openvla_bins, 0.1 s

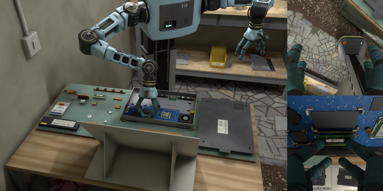R 15 87 1326, -6 97 23, 97 11 -20, 37, tips 18 -26 131, 19 27 131, -19 14 129, -19 -14 129. L 529 -214 1424, 3 80 60, -93 24 -27, 112, tips 19 66 131, 19 -66 131, -19 -66 131, -19 66 131. Base. Camera 925, -3 -80 -60

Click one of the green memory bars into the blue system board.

128 128 128 128 128 128 94 128 127 128 128 128 128 128 128 128 128 128 128 128 128 128 128 128 128 255 128 128 128 128 128 128 128 128 128 128 128 128 128 128 128
